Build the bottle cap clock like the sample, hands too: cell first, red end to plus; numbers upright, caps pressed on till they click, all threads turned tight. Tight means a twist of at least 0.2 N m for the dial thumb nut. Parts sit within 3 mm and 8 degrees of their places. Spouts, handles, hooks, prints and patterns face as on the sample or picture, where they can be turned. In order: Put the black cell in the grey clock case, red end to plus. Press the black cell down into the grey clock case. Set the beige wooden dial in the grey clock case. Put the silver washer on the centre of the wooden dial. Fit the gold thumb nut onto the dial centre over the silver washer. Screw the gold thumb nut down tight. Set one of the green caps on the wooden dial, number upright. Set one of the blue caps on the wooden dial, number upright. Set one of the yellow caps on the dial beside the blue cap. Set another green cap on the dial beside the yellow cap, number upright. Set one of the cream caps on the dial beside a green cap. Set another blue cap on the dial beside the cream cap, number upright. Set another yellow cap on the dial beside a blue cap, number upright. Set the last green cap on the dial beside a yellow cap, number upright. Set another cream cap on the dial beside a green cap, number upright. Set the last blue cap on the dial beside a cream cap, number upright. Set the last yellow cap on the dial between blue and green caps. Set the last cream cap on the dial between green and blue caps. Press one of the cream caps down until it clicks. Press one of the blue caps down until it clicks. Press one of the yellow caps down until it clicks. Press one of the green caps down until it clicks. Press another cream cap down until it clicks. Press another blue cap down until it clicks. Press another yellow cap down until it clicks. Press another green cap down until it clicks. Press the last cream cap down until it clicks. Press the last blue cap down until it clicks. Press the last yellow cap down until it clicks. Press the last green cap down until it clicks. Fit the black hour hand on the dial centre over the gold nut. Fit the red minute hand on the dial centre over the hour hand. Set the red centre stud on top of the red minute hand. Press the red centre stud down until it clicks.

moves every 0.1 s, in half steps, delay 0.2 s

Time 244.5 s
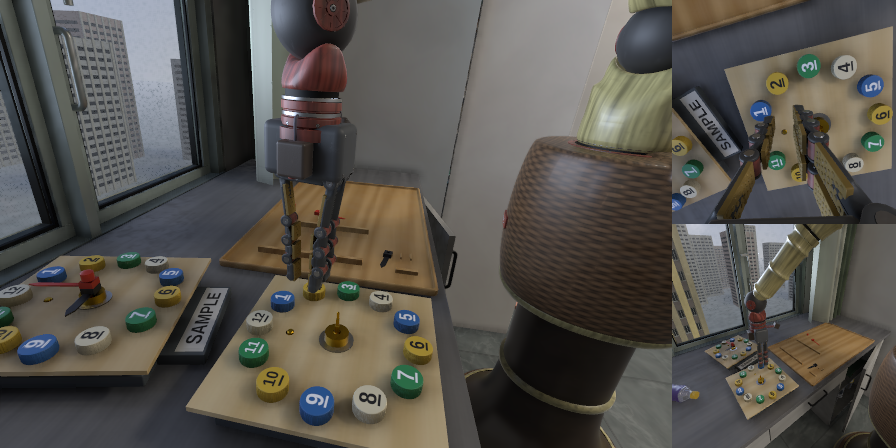C522 R492555347499600499593501463023e563413381

R567512602
R567510602
R567510602
R565510602
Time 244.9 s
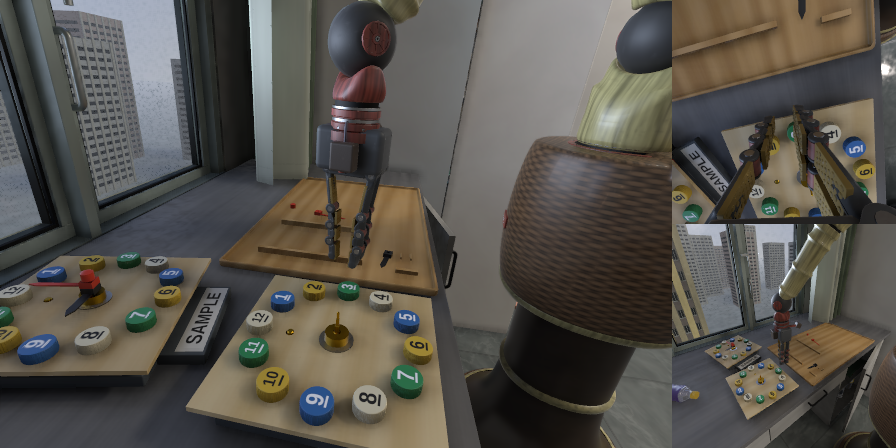C522 R506558368499600499593501463023e568405391

R565514602
R564516599
R557522590
R546526573
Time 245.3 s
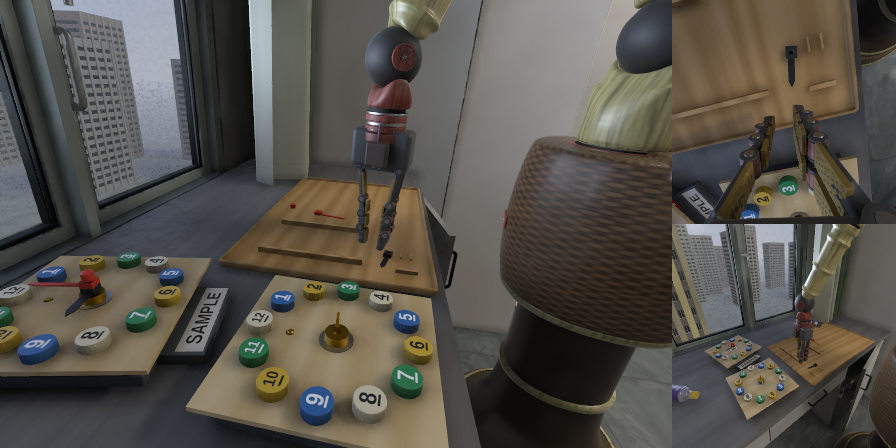C522 R519561389499600499593500463023e572401402

R531528547
R514524523
R508514507
hold
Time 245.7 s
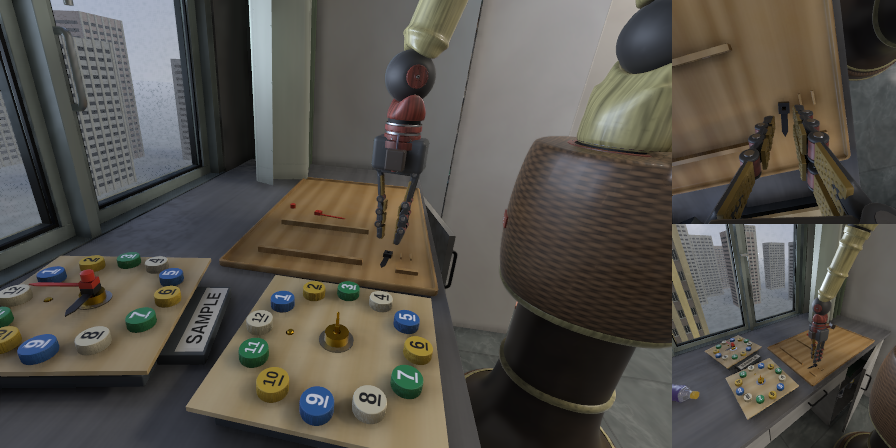C522 R528566404499600499593500463023e572401410

R502496501
hold
hold
hold
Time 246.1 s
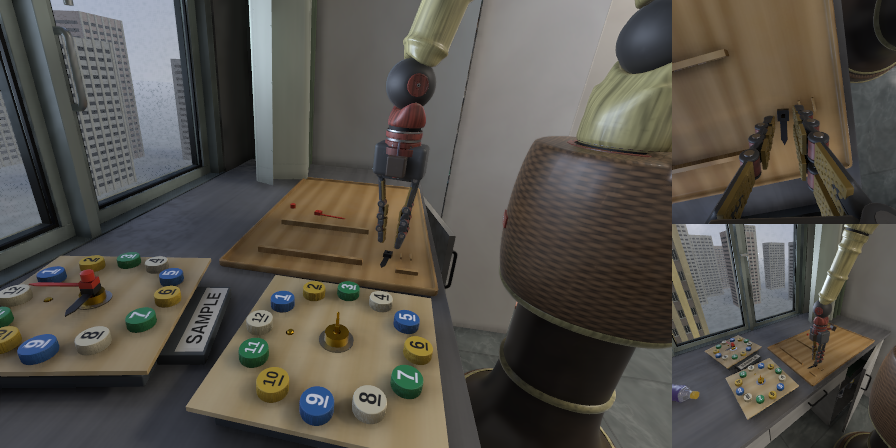C522 R529568405500600500593500463023e571403410

Re484504496
R500498500
hold
hold
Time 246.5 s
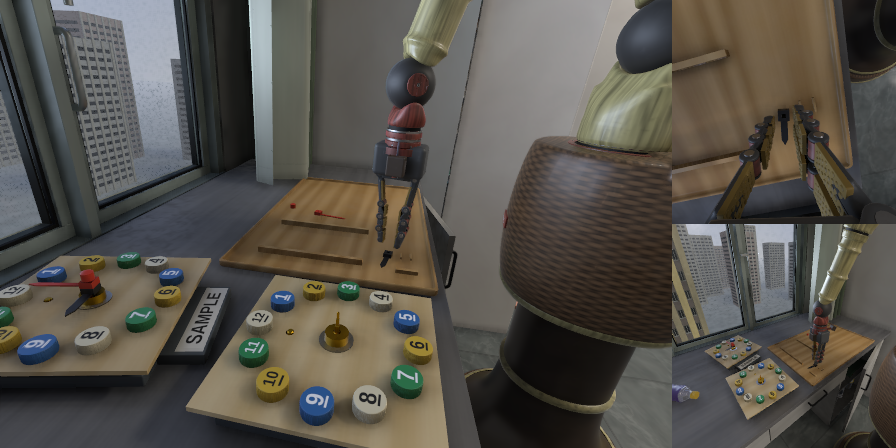C522 R529568405500600500593500463023e571403410

hold
R504512501
R502528501
R502536501
R500530500
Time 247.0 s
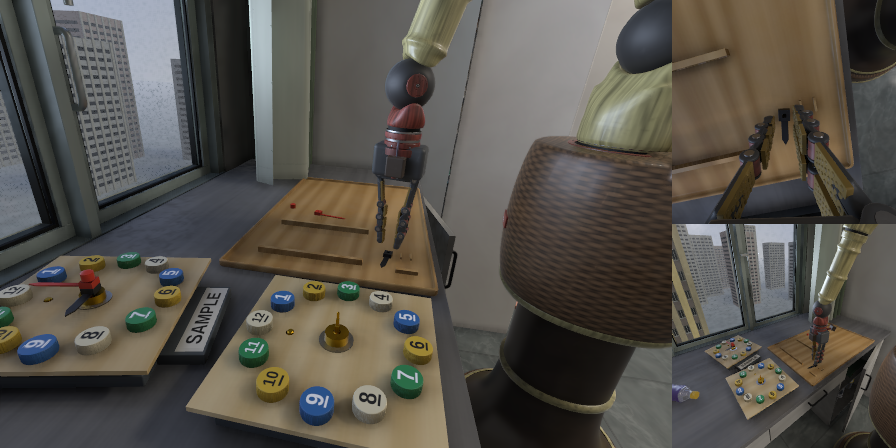C522 R528569405500600500593500463023e570403410

R504516501
hold
hold
R504498501500500500477
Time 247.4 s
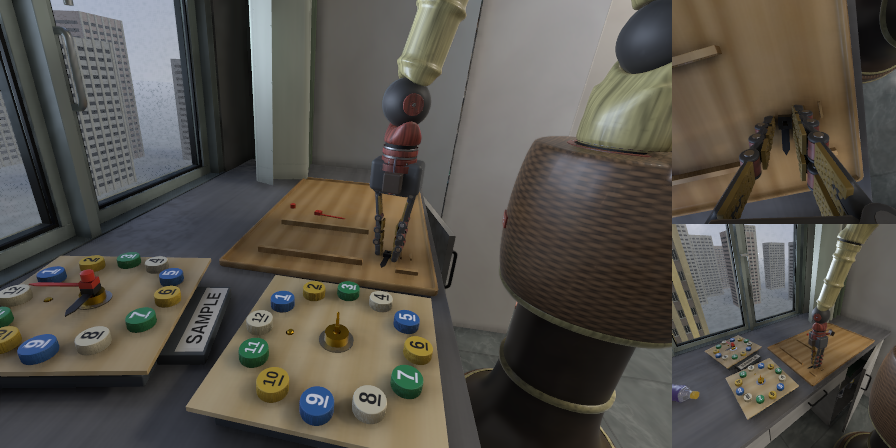C522 R528576405500600500593500463023e566408409

hold
hold
hold
hold
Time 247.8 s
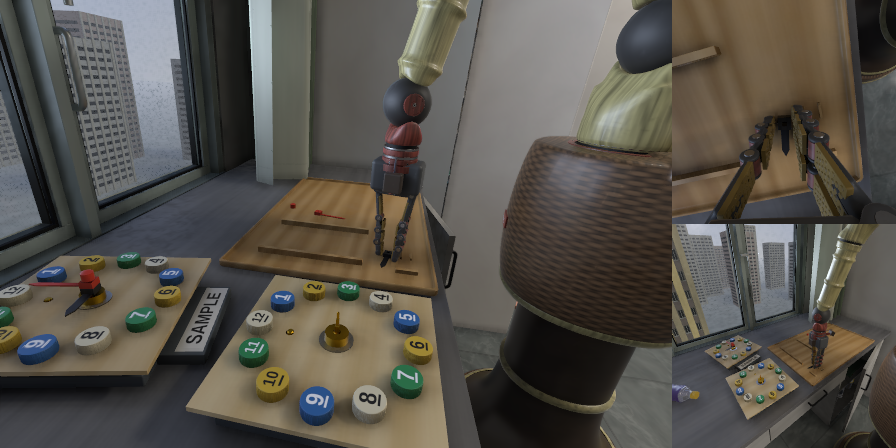C522 R528576405500600500593500463023e566408409

hold
hold
hold
hold
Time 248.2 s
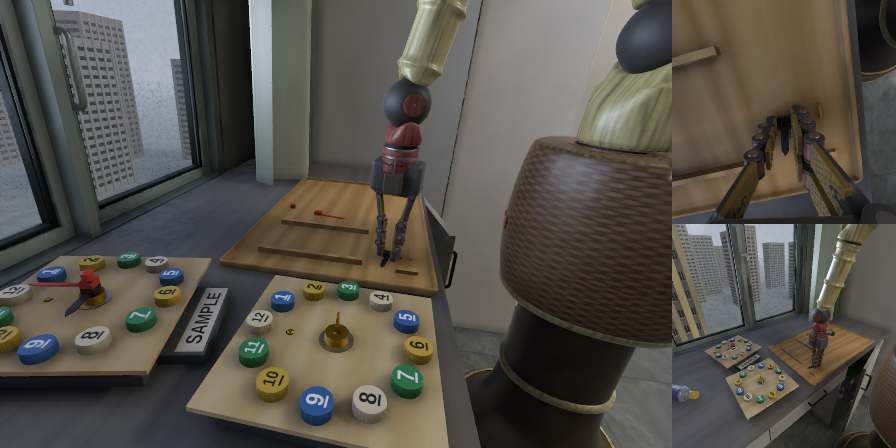C522 R528576405500600500593500463017e566409409

hold
hold
hold
R503482499
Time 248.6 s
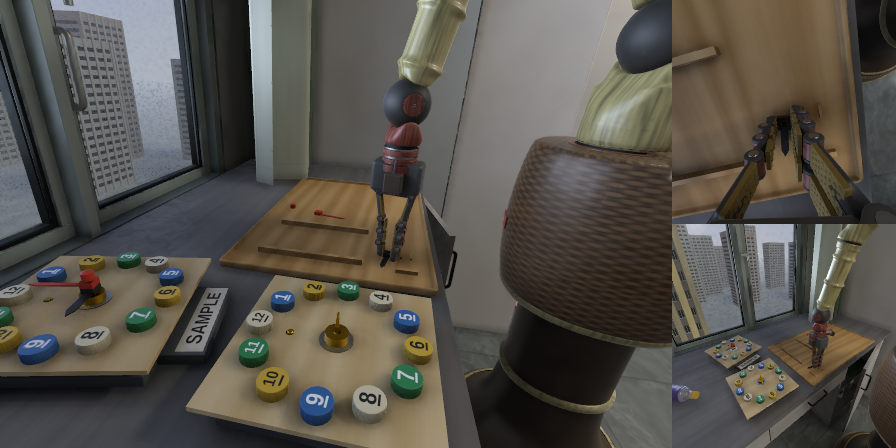C522 R528576405500600500593500463016e566409409

R500464494
R492444473
R484436448500498500500
R472440420500494500500
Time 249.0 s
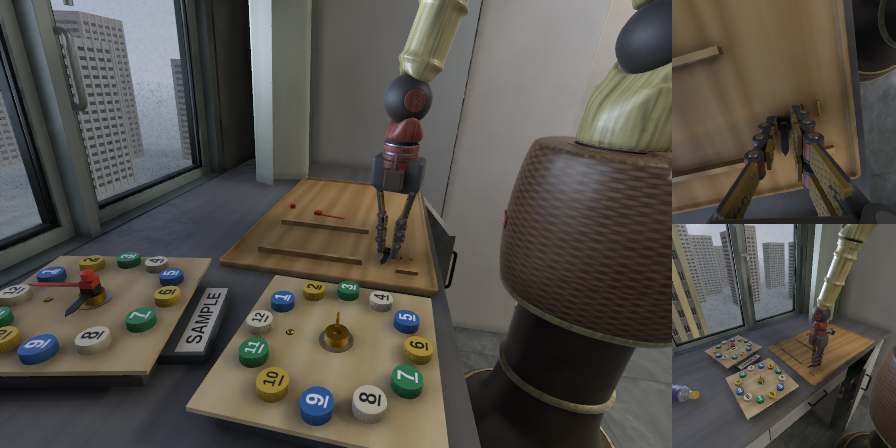C522 R528573404500600500593500463016e568406409

R464452401501492498500
R459464393498490499500
R460470391498490499500
R462470392497492501500
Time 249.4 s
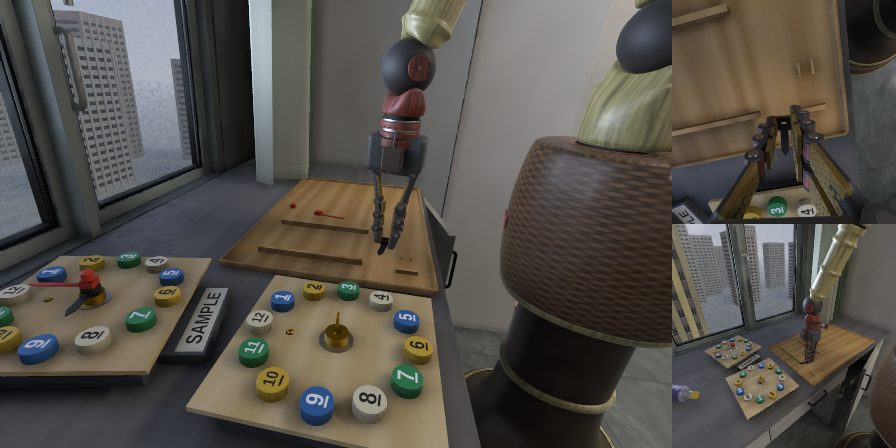C522 R523562389500600501594501466016e573400401

R462470392497492501500
R462470392497490501500
R462470392498490499500
R460472391498492499500
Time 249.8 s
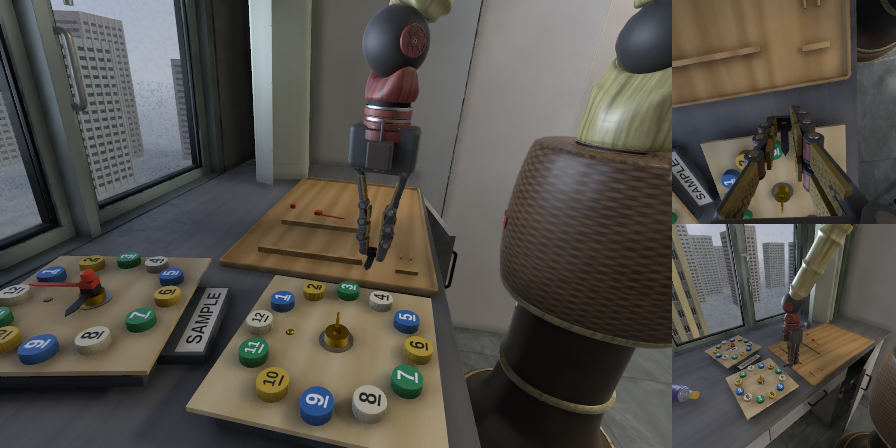C522 R514556367500600501596500472016e572402390

R460476391497492501500
R465492404497492501500
R473506422499494502500
R485518453499496502500
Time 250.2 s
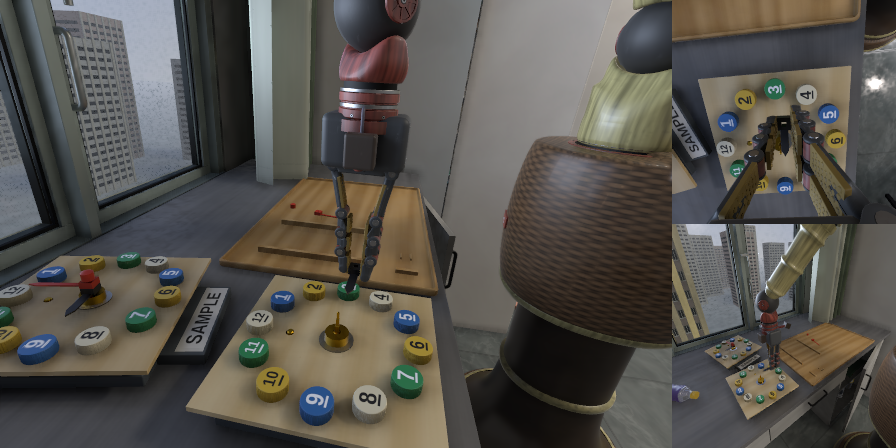C522 R506551344500600501598500478016e570406379

R494520478
R500512496
hold
hold
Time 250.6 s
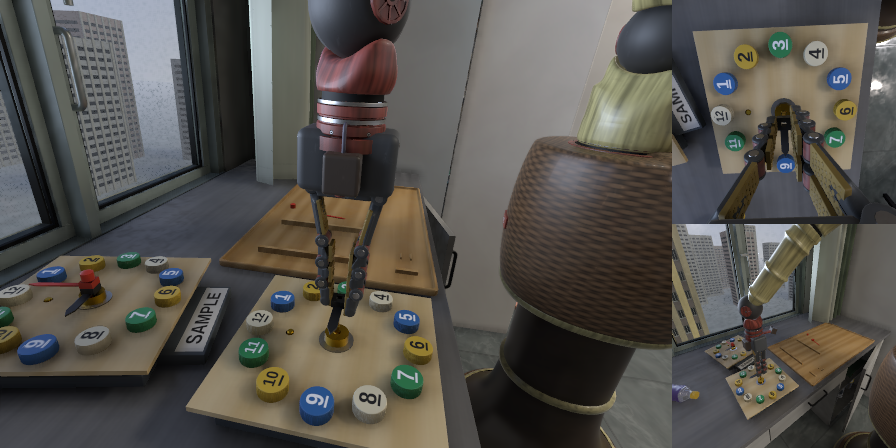C522 R501555332500600501598500481016e567412373

hold
R503498499
R503500499
R502502501
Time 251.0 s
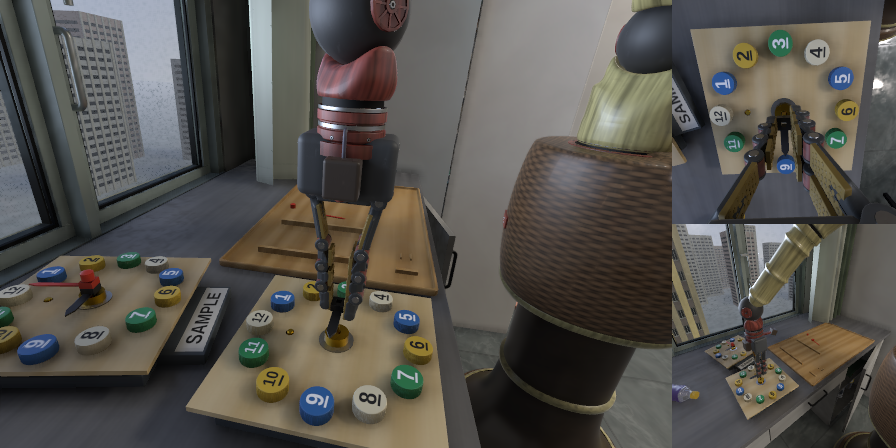C522 R501555332500600500598500481016e567413372

R502504501
R502506501
R502510501
R504512501
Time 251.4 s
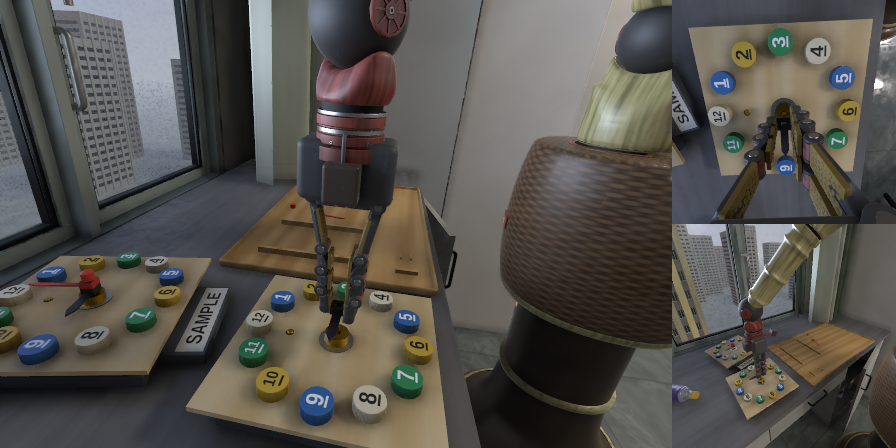C522 R501556332500600500598500481016e566414372

R504516501
hold
hold
hold
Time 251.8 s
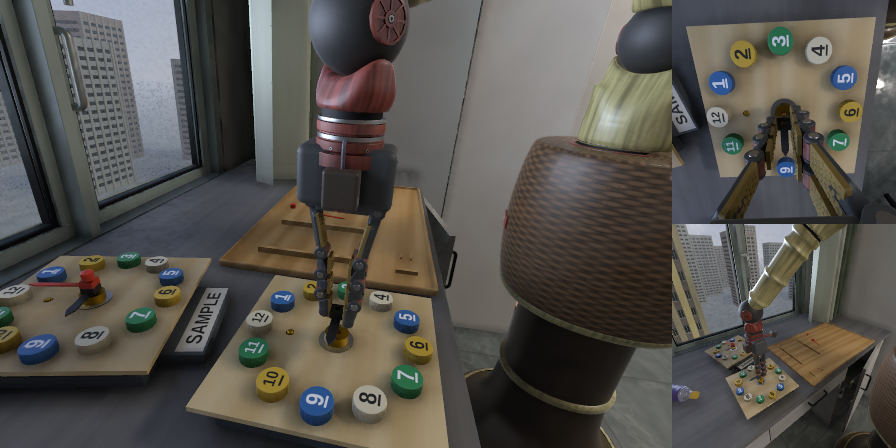C522 R501558332499600500598501481016e566415372

hold
R502504501
R502500501
hold
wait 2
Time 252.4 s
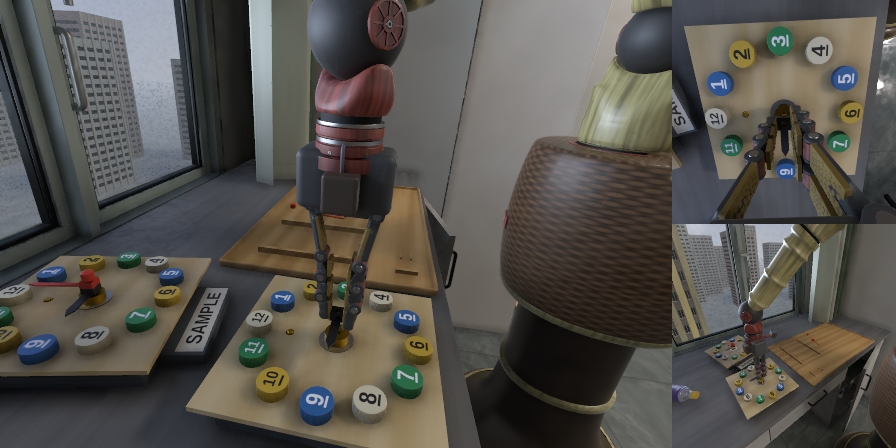C522 R501558332500600501598500481016e565415371

hold
hold
R503500499
R504500500
hold
R504500501
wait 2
R503500503
R501500503
hold
R502504501
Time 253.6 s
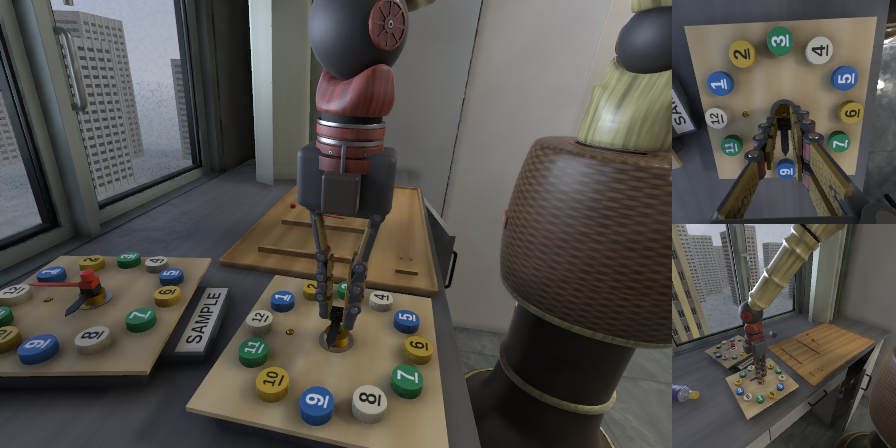C522 R501558332500600500598500481016e566415372

R504508501
hold
hold
R504504501
R502500501
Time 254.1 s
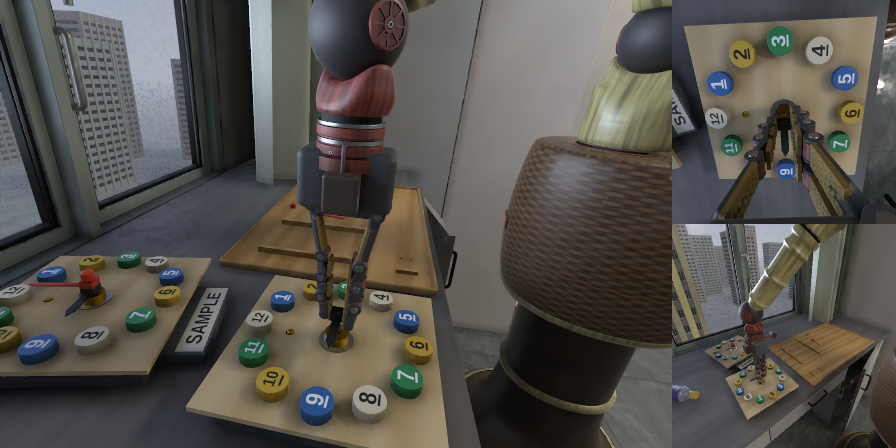C522 R501558332500600500598500481016e566415372

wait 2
R500500500
hold
R503500499
hold
R504500500
hold
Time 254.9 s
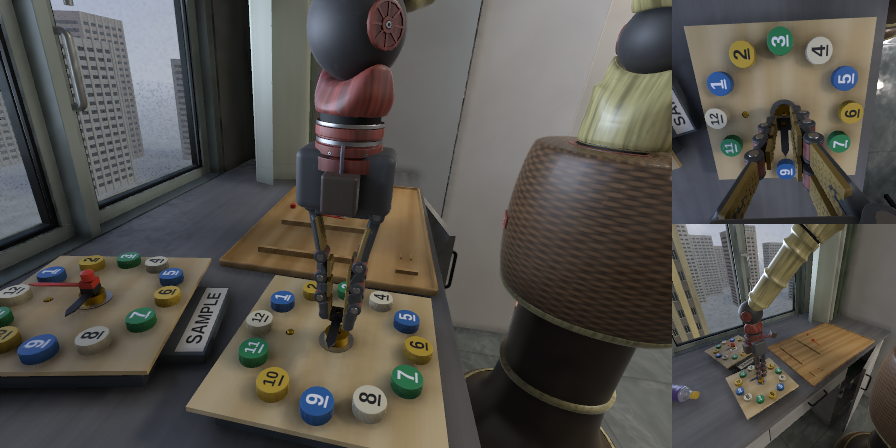C522 R501559332500600501598500481016e565415371

R504500501
hold
R503500503
hold
R501500503
hold
R502504501
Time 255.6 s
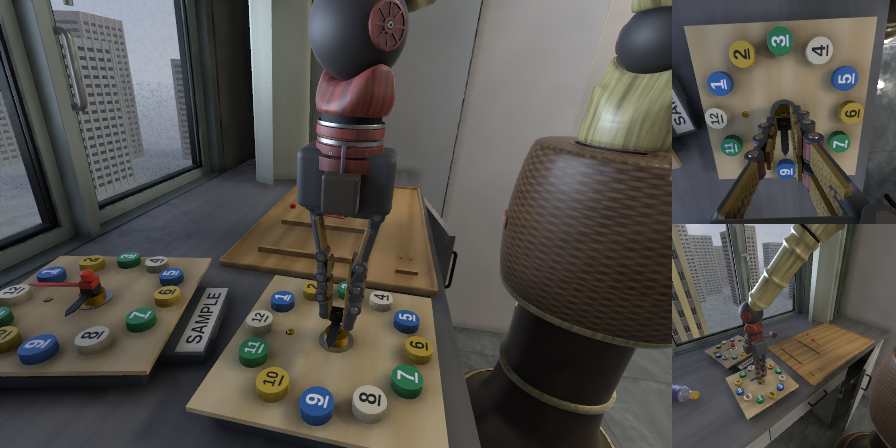C522 R501559332500600500598500481016e566415372

R504508501
hold
hold
R504504501
R502500501
